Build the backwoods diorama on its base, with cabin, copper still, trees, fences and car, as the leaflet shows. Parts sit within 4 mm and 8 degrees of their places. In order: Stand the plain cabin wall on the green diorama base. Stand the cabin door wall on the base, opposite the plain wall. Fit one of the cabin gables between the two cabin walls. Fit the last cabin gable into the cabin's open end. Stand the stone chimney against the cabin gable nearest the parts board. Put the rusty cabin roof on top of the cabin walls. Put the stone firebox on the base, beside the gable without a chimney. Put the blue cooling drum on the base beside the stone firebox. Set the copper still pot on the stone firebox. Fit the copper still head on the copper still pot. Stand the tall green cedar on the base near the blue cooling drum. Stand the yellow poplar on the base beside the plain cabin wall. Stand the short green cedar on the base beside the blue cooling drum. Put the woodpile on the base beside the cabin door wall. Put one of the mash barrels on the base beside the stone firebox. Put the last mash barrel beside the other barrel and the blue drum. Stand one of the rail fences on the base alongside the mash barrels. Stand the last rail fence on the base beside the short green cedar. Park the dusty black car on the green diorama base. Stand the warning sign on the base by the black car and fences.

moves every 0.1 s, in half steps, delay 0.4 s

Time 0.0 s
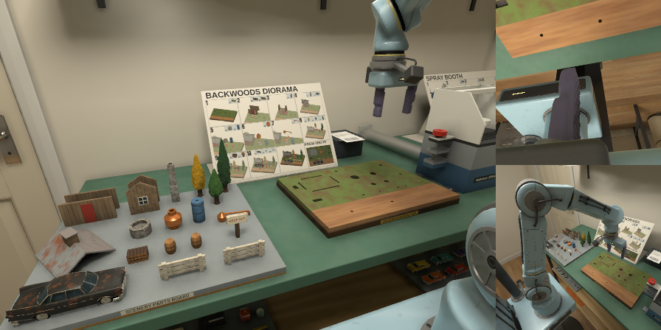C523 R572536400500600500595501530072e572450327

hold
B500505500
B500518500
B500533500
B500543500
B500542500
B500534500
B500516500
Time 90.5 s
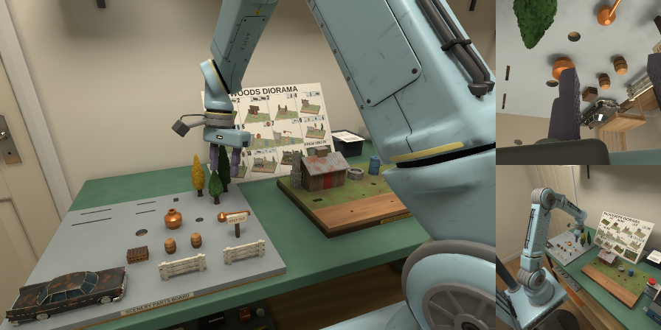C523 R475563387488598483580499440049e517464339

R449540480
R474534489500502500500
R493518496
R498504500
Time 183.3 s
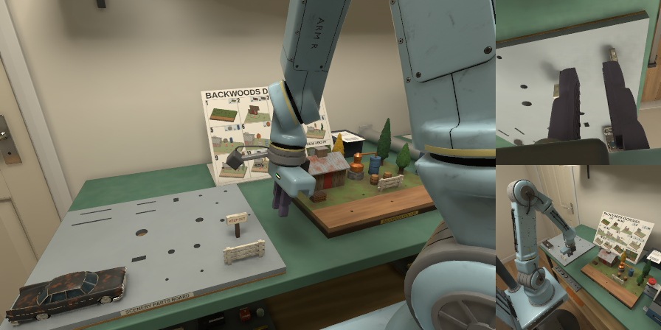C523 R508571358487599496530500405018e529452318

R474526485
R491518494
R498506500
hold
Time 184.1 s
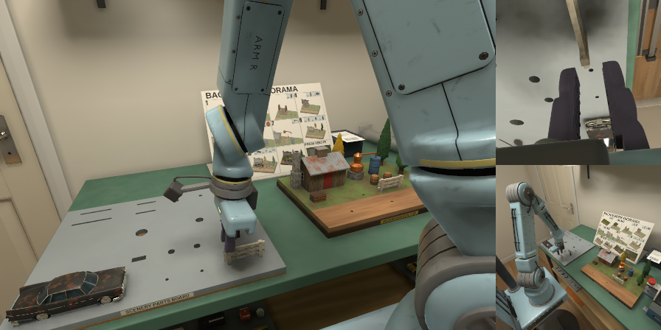C523 R487577344487599495530500405018e517455316

R501536496
R500526498
R500512498
hold
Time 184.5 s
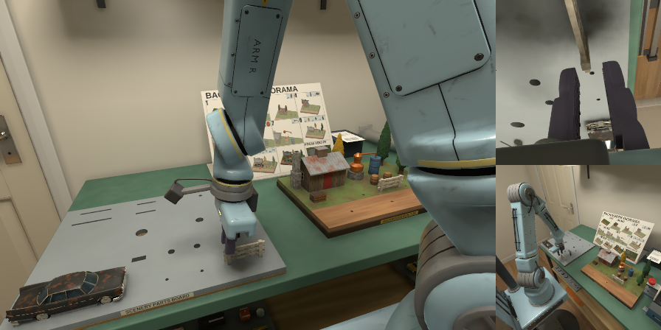C523 R487579344487599496530500405018e516455317

hold
R500500502
R500500500500500500489
R500500500
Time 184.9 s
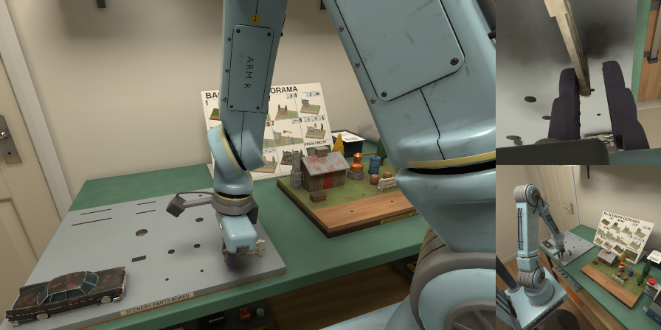C523 R487585344487599496530500405018e513458322

hold
hold
R500500500500500500497
hold
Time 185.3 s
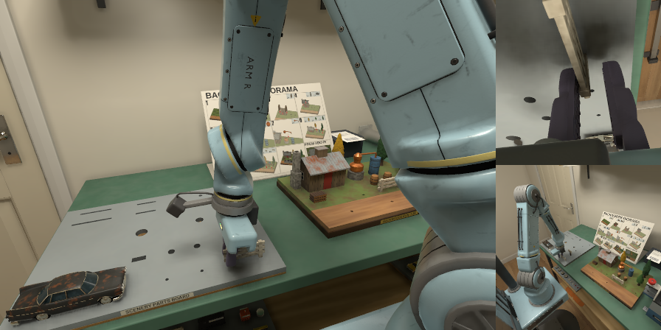C523 R487585344487599496530500404017e513458322

hold
R500484500
R504468503
R518454512
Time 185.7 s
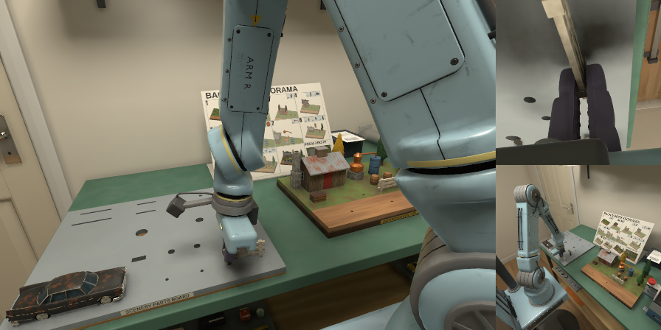C523 R487585344487599496530500405006e513458322

R538448522
R562452535
R579462544
R587468552
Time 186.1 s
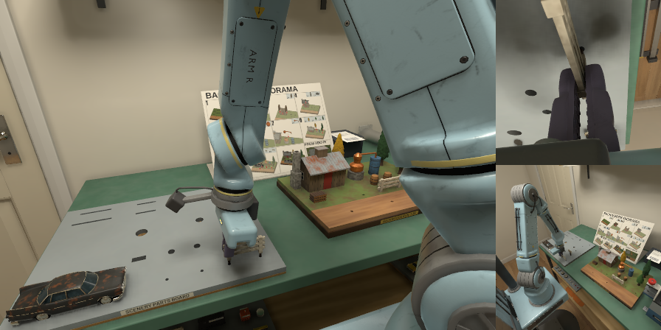C523 R487581344487599496530500405006e515456319

R590474551500498500500
R593476553
R591476553
R589476553500500498500
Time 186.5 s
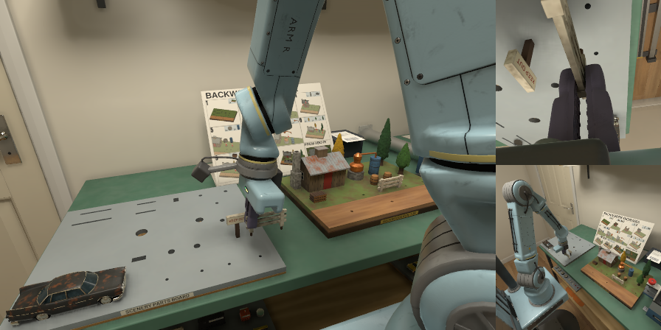C523 R500571351486599496530500405006e527451314

R591476553
R591474553
R591474553
R589476553
